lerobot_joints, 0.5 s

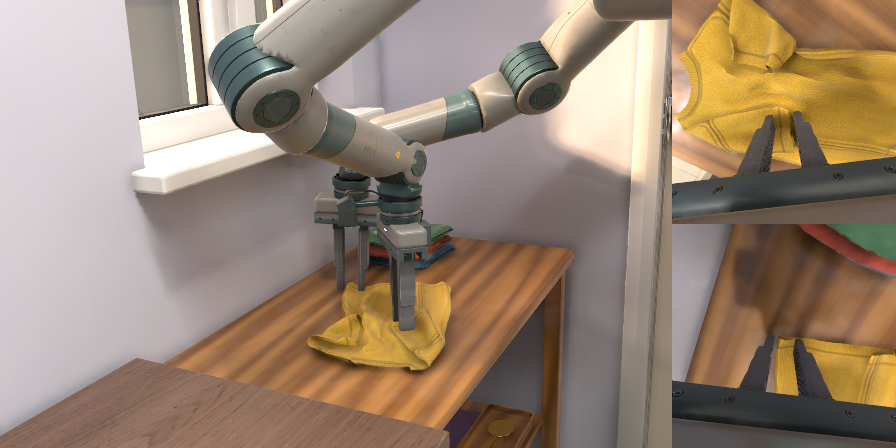R joints 41 -10 -65 47 32 -75 108, 584 118 796, 5 2 -100, -82 -57 -5, 29. L joints 48 39 -103 108 -137 67 -39, 388 192 801, 0 0 -100, 85 -53 0, 28. Torso joints 942. Base. Camera -388 1034 1285, 71 -65 -27, -68 -73 -5
{"right_j1.pos": 41.4, "right_j2.pos": -10.4, "right_j3.pos": -65.0, "right_j4.pos": 46.7, "right_j5.pos": 31.8, "right_j6.pos": -74.9, "right_j7.pos": 108.1, "right_grip.pos": 23, "left_j1.pos": 47.7, "left_j2.pos": 39.2, "left_j3.pos": -103.0, "left_j4.pos": 108.0, "left_j5.pos": -137.4, "left_j6.pos": 67.0, "left_j7.pos": -39.0, "left_grip.pos": 22, "t1.pos": 942.2, "forward.pos": 0.0, "left.pos": 0.0, "turn_left.pos": 0.0}

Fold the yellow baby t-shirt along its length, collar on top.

{"right_j1.pos": 41.4, "right_j2.pos": -10.5, "right_j3.pos": -65.0, "right_j4.pos": 46.3, "right_j5.pos": 31.8, "right_j6.pos": -74.6, "right_j7.pos": 108.0, "right_grip.pos": 23, "left_j1.pos": 47.5, "left_j2.pos": 39.1, "left_j3.pos": -102.8, "left_j4.pos": 107.2, "left_j5.pos": -137.1, "left_j6.pos": 66.6, "left_j7.pos": -38.9, "left_grip.pos": 22, "t1.pos": 942.0, "forward.pos": 0.0, "left.pos": 0.1, "turn_left.pos": 0.0}
